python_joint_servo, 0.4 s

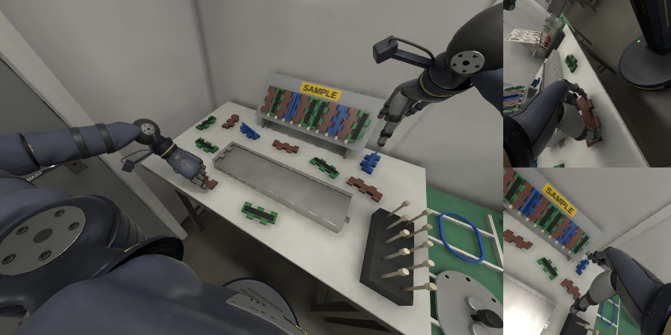R joints 92 28 -66 100 -119 101 -117, 570 -81 273, 0 0 -100, 100 0 0, 96, tips 15 -12 123, 21 106 124, 4 106 125, -13 107 122, -28 104 102. L joints 86 101 -104 117 122 -59 -97, 334 380 28, 20 -1 -98, 6 100 0, 52, tips 15 -1 124, 15 -93 125, 6 -44 75, -10 -40 67, -22 -39 60. Torso joints 676. Base. Head 29 50. Camera 118 37 523, 57 31 -76, 48 -88 0
right.servo_j([1.610, 0.481, -1.143, 1.746, -2.082, 1.759, -2.042])
right.gripper.move(0.096)
right.move_thumb(0.015, -0.012, 0.123)
right.move_index(0.021, 0.106, 0.124)
right.move_middle(0.004, 0.106, 0.125)
right.move_ring(-0.013, 0.107, 0.122)
right.move_little(-0.028, 0.104, 0.102)
left.servo_j([1.494, 1.761, -1.818, 2.040, 2.121, -1.033, -1.694])
left.gripper.move(0.052)
left.move_thumb(0.015, -0.001, 0.124)
left.move_index(0.015, -0.093, 0.125)
left.move_middle(0.006, -0.044, 0.075)
left.move_ring(-0.010, -0.040, 0.067)
left.move_little(-0.022, -0.039, 0.060)
torso.move(0.676)
base.move(0.000, 0.000, 0.000)
head.move(0.498, 0.868)

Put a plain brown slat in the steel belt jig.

left.servo_j([1.474, 1.737, -1.844, 2.020, 2.122, -0.991, -1.720])
left.gripper.move(0.051)
left.move_thumb(0.015, -0.004, 0.124)
left.move_index(0.015, -0.090, 0.125)
left.move_little(-0.021, -0.039, 0.060)
